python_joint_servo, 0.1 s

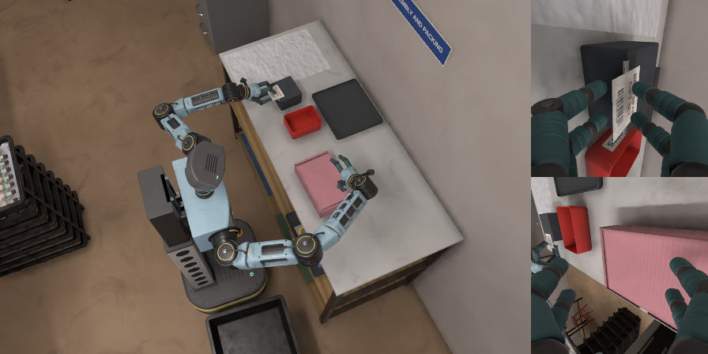R joints 105 25 -102 59 -35 72 -67, 584 -31 958, -5 70 -71, 5 -71 -71, 99, tips 19 -58 131, 19 58 131, -19 59 131, -19 -57 131. L joints 126 122 -121 126 -122 45 20, 466 495 879, 84 11 -53, 53 7 85, 24, tips 18 20 131, 19 -20 131, -19 -20 131, -19 20 131. Torso joints 542. Base. Camera 90 -712 2519, 12 44 -89, 95 -32 -3
right.servo_j([1.836, 0.439, -1.774, 1.025, -0.612, 1.261, -1.171])
right.gripper.move(0.099)
right.move_thumb(0.019, -0.058, 0.131)
right.move_index(0.019, 0.058, 0.131)
right.move_middle(-0.019, 0.059, 0.131)
right.move_ring(-0.019, -0.057, 0.131)
left.servo_j([2.201, 2.128, -2.109, 2.193, -2.128, 0.792, 0.353])
left.gripper.move(0.024)
left.move_thumb(0.018, 0.020, 0.131)
left.move_index(0.019, -0.020, 0.131)
left.move_middle(-0.019, -0.020, 0.131)
left.move_ring(-0.019, 0.020, 0.131)
torso.move(0.542)
base.move(0.000, 0.000, 0.000)

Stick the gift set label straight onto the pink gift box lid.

right.servo_j([1.836, 0.438, -1.774, 1.024, -0.613, 1.261, -1.171])
right.gripper.move(0.100)
right.move_thumb(0.019, -0.058, 0.132)
right.move_middle(-0.019, 0.058, 0.131)
right.move_ring(-0.019, -0.058, 0.131)
left.gripper.move(0.015)
left.move_thumb(0.018, 0.015, 0.131)
left.move_index(0.019, -0.015, 0.131)
left.move_middle(-0.019, -0.015, 0.131)
left.move_ring(-0.019, 0.016, 0.131)
